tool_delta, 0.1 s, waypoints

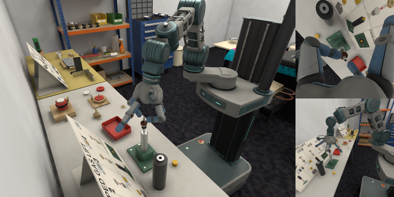R -19 432 514, -17 97 -19, -75 0 66, 27, tips 0 -23 128, 124 0 138, 0 23 128, -124 0 138. Base. Camera 1403, 0 54 84, 100 0 0

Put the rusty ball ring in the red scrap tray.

R495500517500500499501t500499500i500500500m500499500r500500500 B500500500
